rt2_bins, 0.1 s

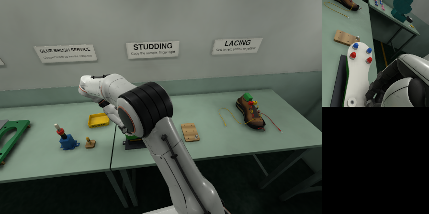R 557 185 148, 1 -1 -100, -53 -85 0, 3, tips 21 52 176, 34 76 178, 8 76 177, -14 61 79, -31 60 72. Base. Camera 24 140 761, 73 -17 -67, -22 -97 0

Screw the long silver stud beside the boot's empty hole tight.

0 128 128 128 127 128 87 255 128 128 128 128 128 128 128 128 128 128 128 128 128 128 128 128 128 128
